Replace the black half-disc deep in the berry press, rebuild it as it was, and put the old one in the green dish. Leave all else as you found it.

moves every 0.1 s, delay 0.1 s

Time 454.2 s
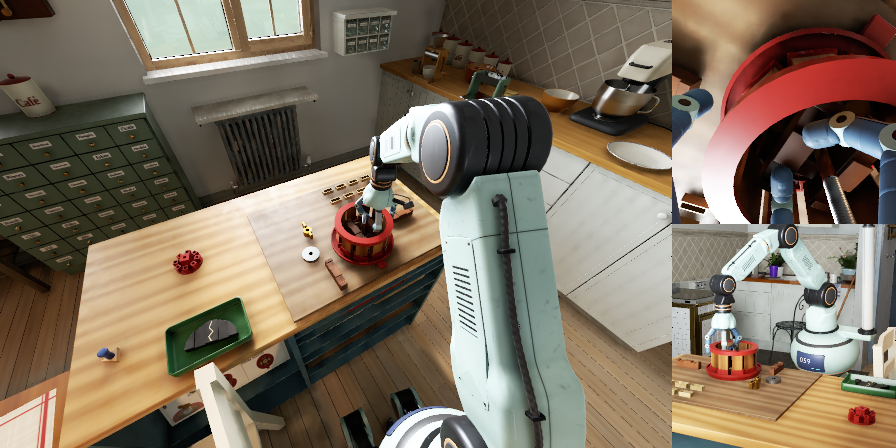C547 R532642391501600499412500452064t500431647i523511632m478511632e540533317

hold
hold
hold
Ri502501499m498501499
Ri504503502m496503502
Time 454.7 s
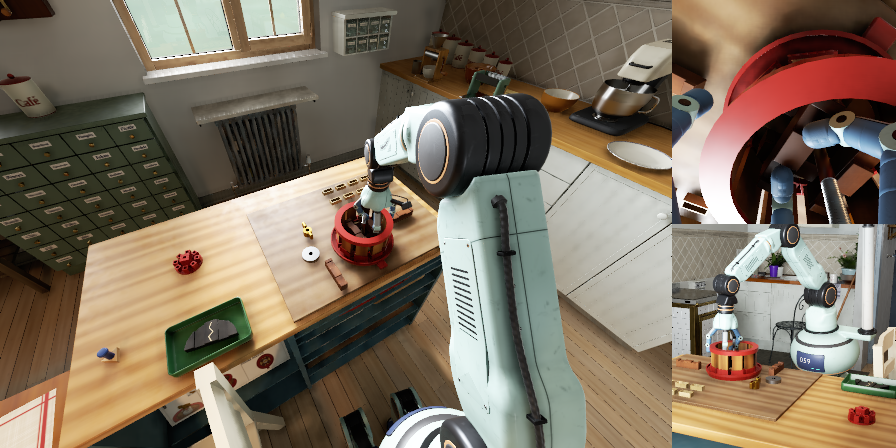C547 R531642391503600501412503452064t500431647i523511631m478511632e539533316

Ri503505502m497504502
Ri503505502m496504502
Ri502503502m497503502
Ri500500502m499501502
Ri498499501m501499501
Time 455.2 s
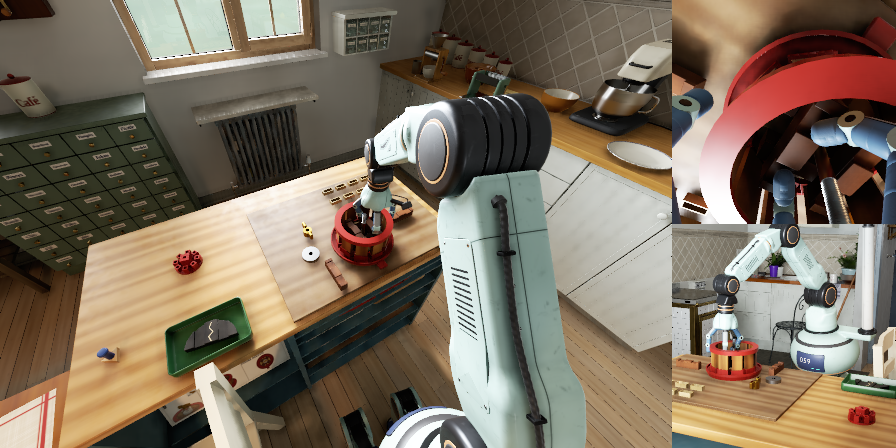C547 R531641391503600501412503452071t500431647i527516634m473515634e539533316

Ri498499501m502499501
Rt500498500i499499501m502499501
Ri500500501
Rt500497500i501500501m502499501
Ri501500501m501499501
R500500500m500500501
R500496500m498501502
R500490500m496502502
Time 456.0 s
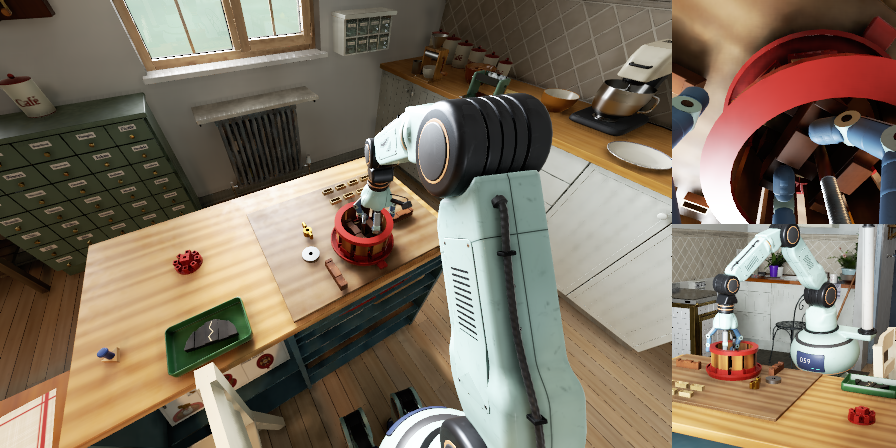C547 R531641391503600500412503452071t500428647i526515636m476514636e539533316

R500478500i501501502
R500468501m498501502
R500465500
R500470500i501501501m499501501
R500482500t500499499i501501501m499501501
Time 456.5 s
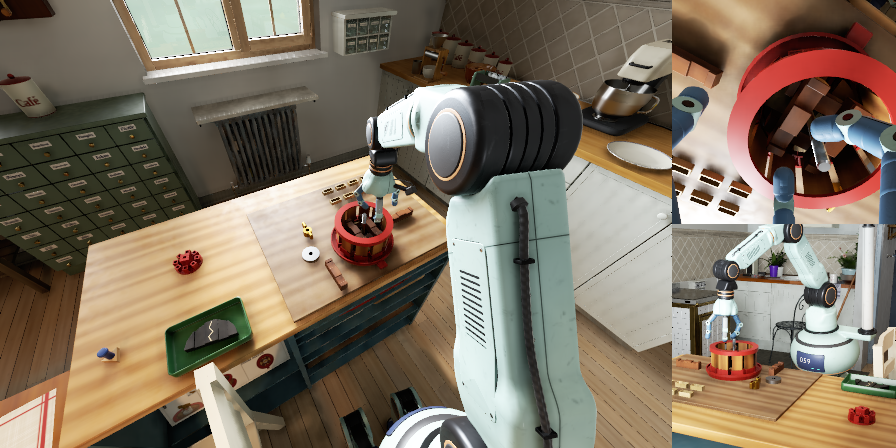C547 R531627391503600501412503452075t500427647i527516638m472516639e540528312

Rt500499499
Rt500499500i501501501m499501501
Rm499501501
R501501501500501500500t500514501i500500495m500500495
R508502506500509501500t500523500
R517504512500519501500t500521500i500499495m500499495
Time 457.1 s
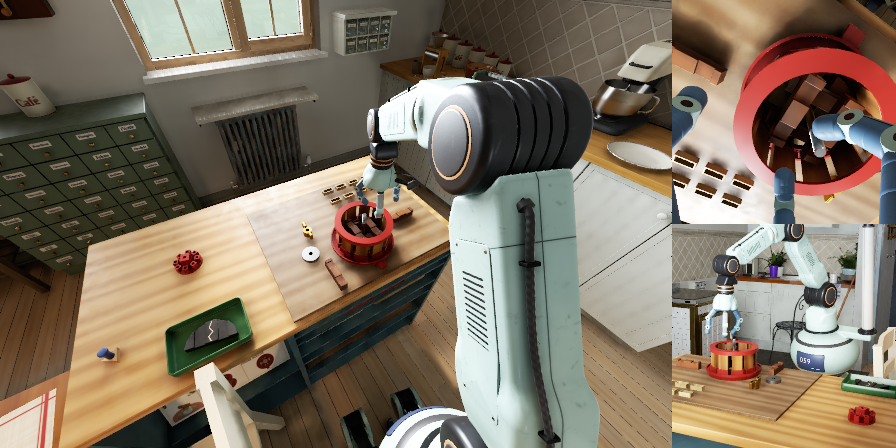C547 R532624391503600501412503453076t500429647i528517638m471517639e540527311

R522506515501529501500t500516499i500500497m500500496
R524507516501538500500t500512498m500500498
R524506515501540500500t500512494
R522506515501540501500t500511491
R522505515501541501500t500510489
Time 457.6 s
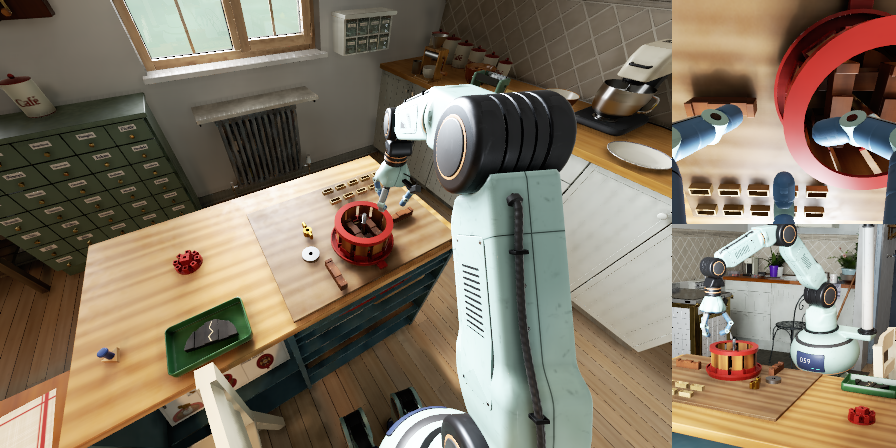C547 R543627398502600500400502508056t500457645i528516633m472516633e545532317

R522506515500541501500
R523507516500541501500t500504496m501499500
R525510517500540501500t500503501i494496497m506496497
R523518515500531500500t500499502i500499500m501500500
R521525513500521500500t500501499i499500500m501500500
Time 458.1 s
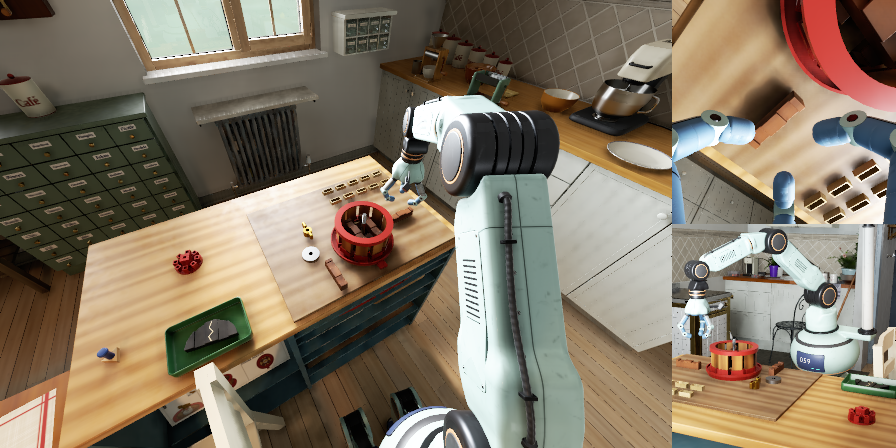C547 R557632408500600499440500580044t500468635i525515631m475514632e552543326

R513525509501511500500t500500497i503502501m497502501
R505520504
R500511500
R500503500
hold
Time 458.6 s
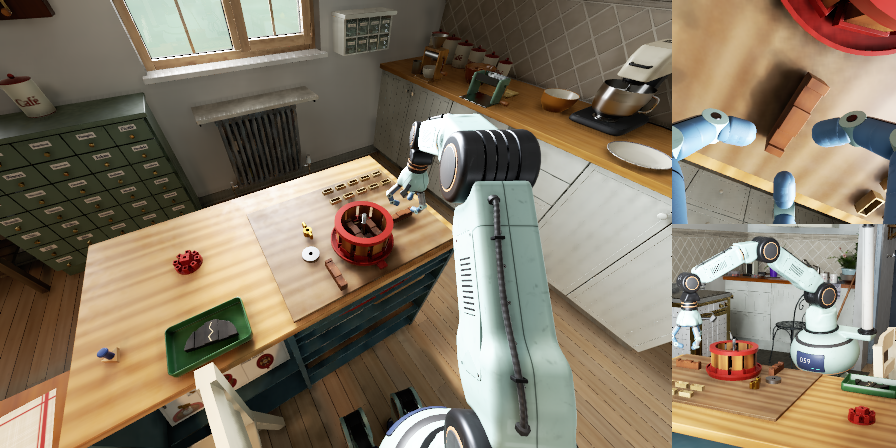C547 R562642411500600500452500588048t500468633i527516632m473516632e554548330

hold
Rt500489505
Rt500477509
Rt500478508
Rt500482506
Rt500490503
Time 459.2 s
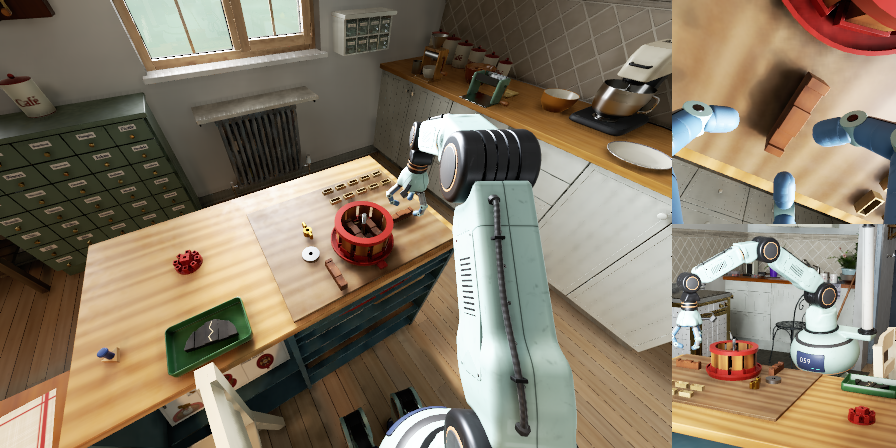C547 R562642411500600500451500587062t500447641i528516632m472516632e554548329

Rt500494502
Rt500495502
Rt500493502
Rt500492502
Rt500494502
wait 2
R500509500
R500518500
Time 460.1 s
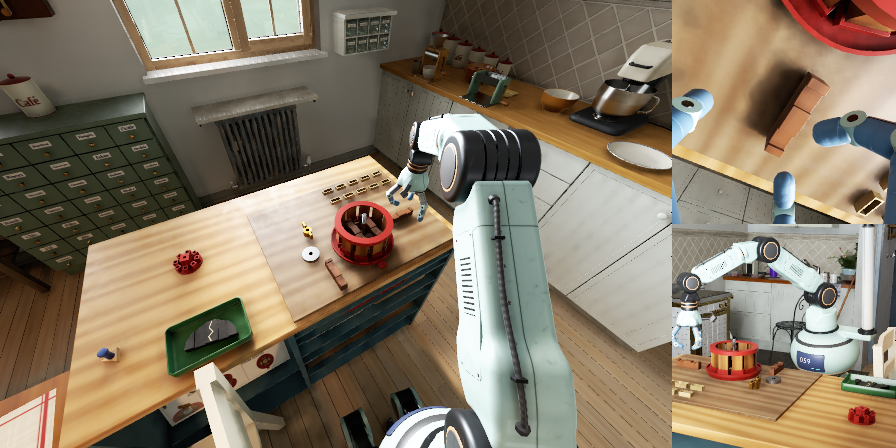C547 R562642411500600500451500587073t500431647i528516632m472516632e554548329

R499523500t500499500
R499523500500499500500
R500518500
R500513499500500500500t500499500
R500506500
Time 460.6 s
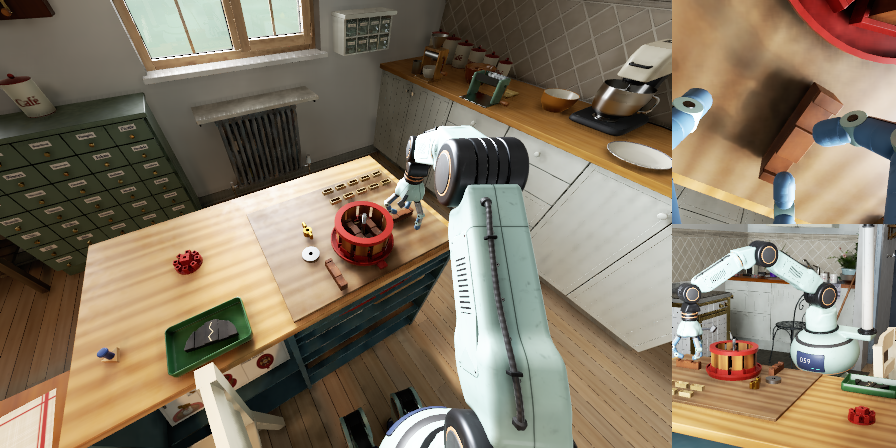C547 R561653411500600500451500587073t500430647i528516632m472516632e554553332

hold
R501500500
hold
R500500500
hold
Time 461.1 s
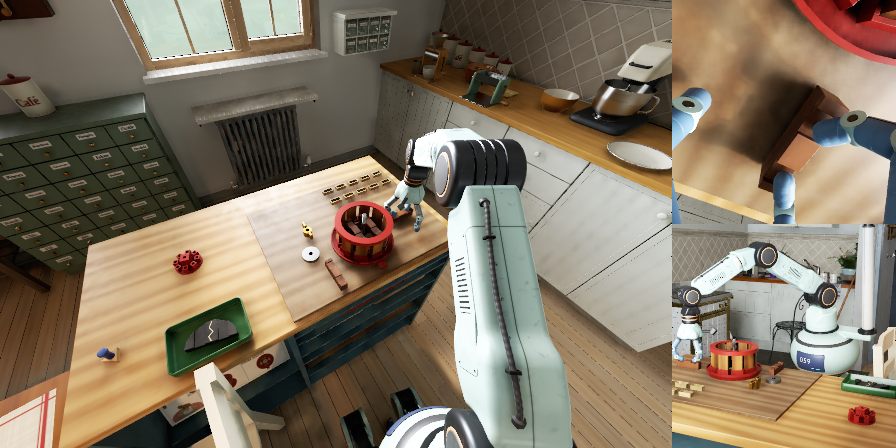C547 R562654411500600500451500587074t500429647i528516632m472516632e554553333

Ri497498502m503498502
hold
Ri493496497m507496497
Ri493496497m507496497
Ri493496496m507496496
Ri493496496m507496496
Rm507497496
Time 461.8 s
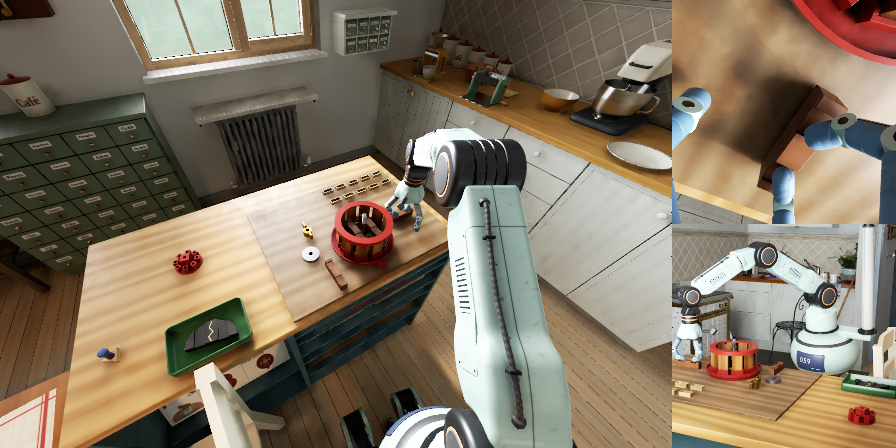C547 R562654411500600500451500587066t500429647i523512632m477512632e554553332

Ri493498496
Rt500502500m507499497
Ri493500497
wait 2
R500493500i496500498m504499498
R500485500
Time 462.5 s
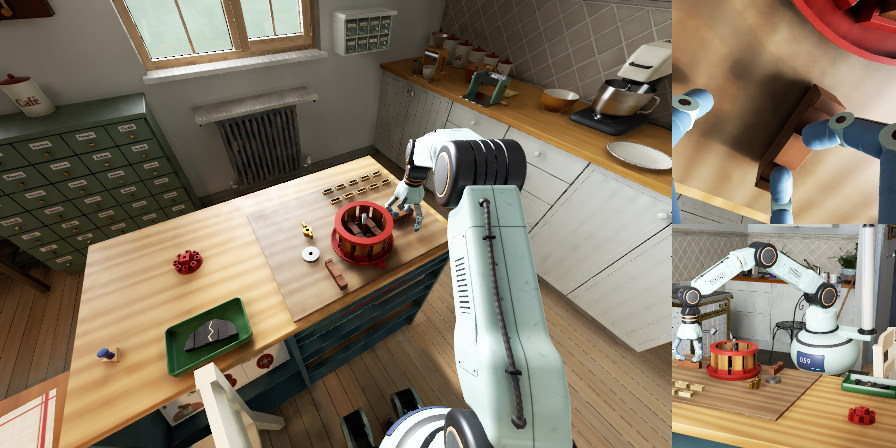C547 R562654411500600500451500587063t500431647i523511631m477511631e554553333

R500474500
R499465499
R495456495m505500498
R489452488
R478457478501500501500
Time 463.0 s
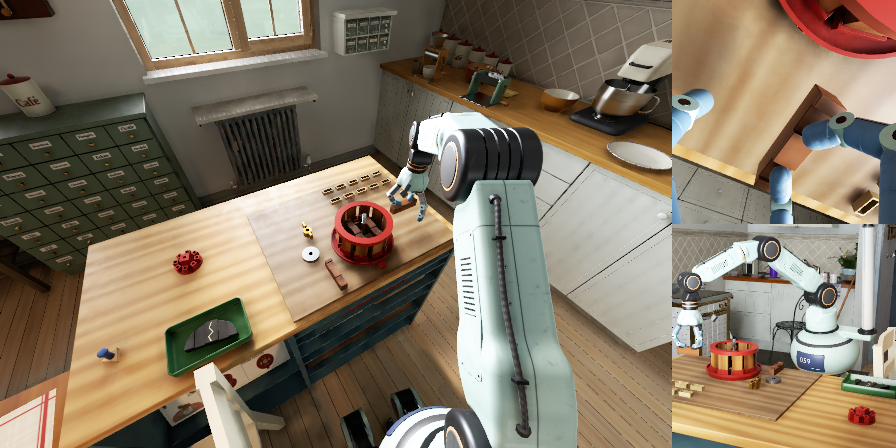C547 R561638410500600500451500587063t500431647i522511631m477510631e553546328

R470467470503501502500
R464477464505502503500
R461485460506502504500
R461489460506501504500
R462491461506501504500
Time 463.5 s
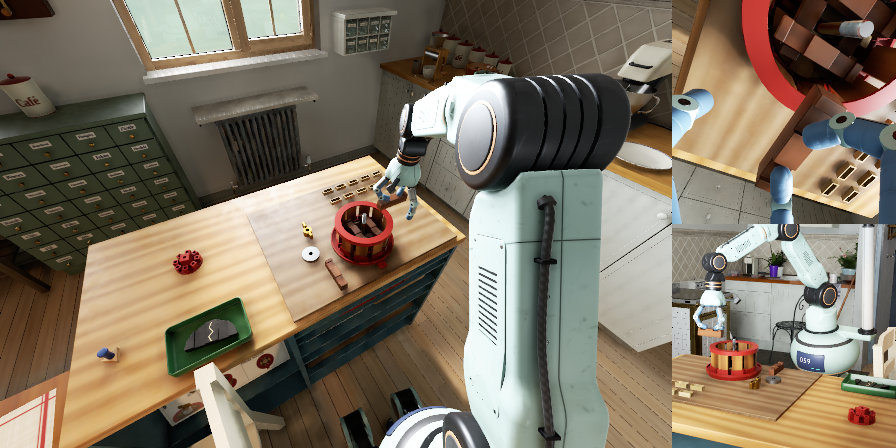C547 R542621391495599510453489588063t500431647i523511631m477511631e545521304

R467501466504501503500
R474513473502501502500
R485519485
R494517495
R499510499
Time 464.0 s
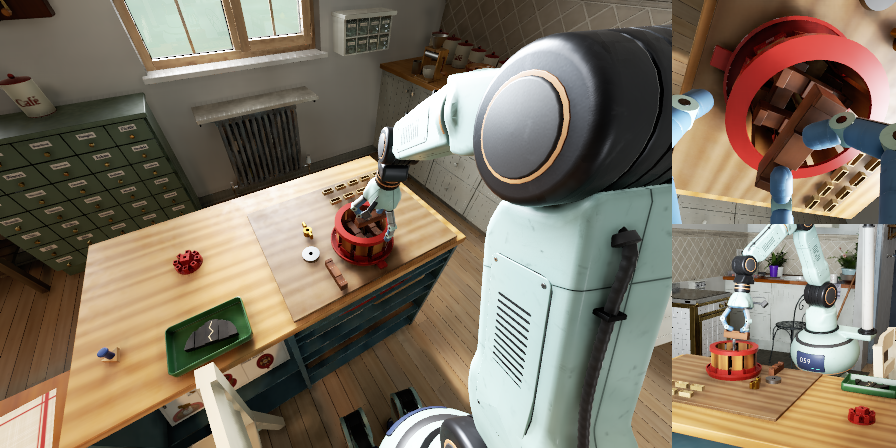C547 R528626377492598515455483588063t500431647i523511631m477511631e542516295

R500503500
hold
R500500500
R500501500
R500507500501499500500
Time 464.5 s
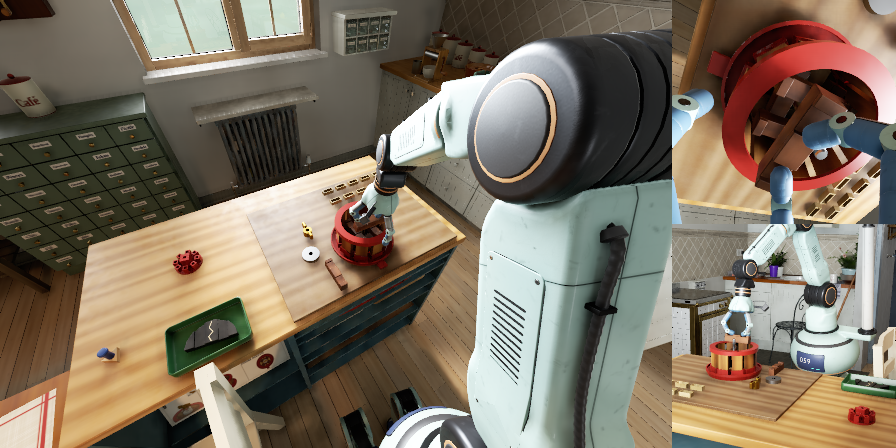C547 R528627377492599515455483588063t500431647i523511631m477511631e542517296

R500513500502499500500
R500515499
R500512500
R500509500
R501507500
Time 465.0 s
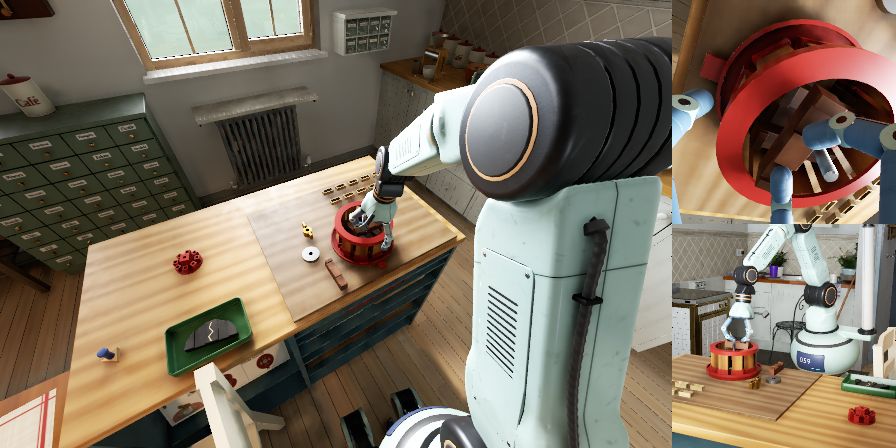C547 R528634377492598517454481587063t500431647i523511631m477511631e542518299

R501504499
R501502499
R501501498
R501501497
R500500498498500499500
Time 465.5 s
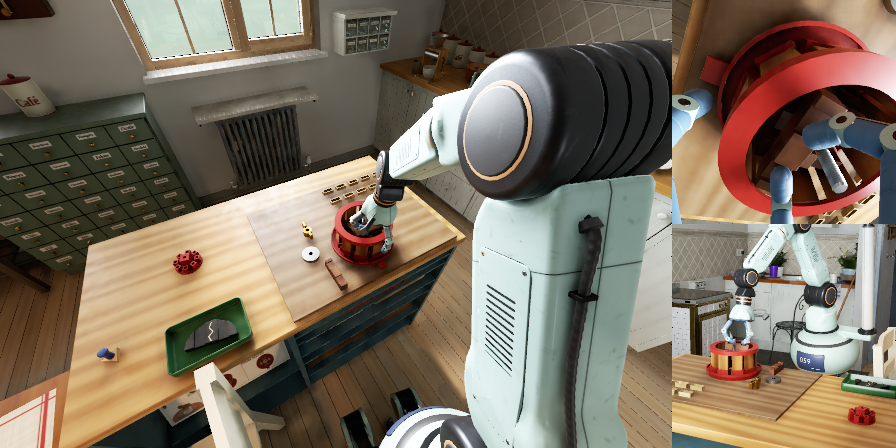C547 R528635377492598517454481587063t500431647i523511631m477511631e542518299

R500501500496500498500
R499501503494500497500
R499500503492500496500
R498500503492500496500
R498500502493500497500
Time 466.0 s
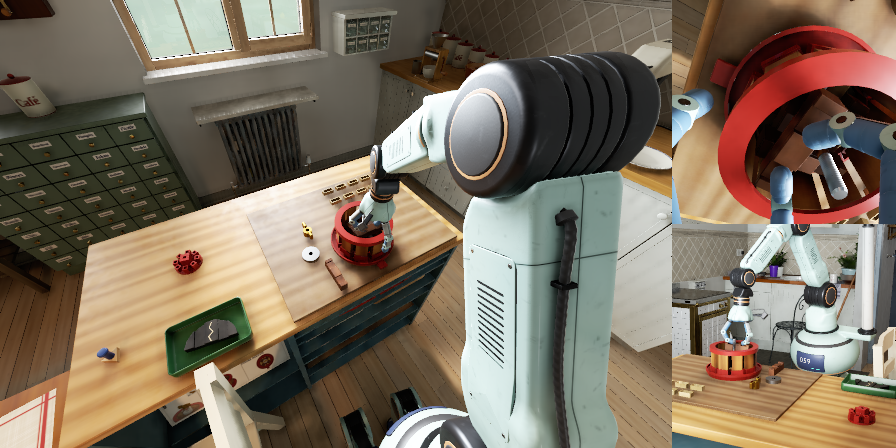C547 R528636377498600505453494588063t500431647i523511631m477511631e540522304

R499500501496500498500
hold
hold
Ri502501499m498501499
hold
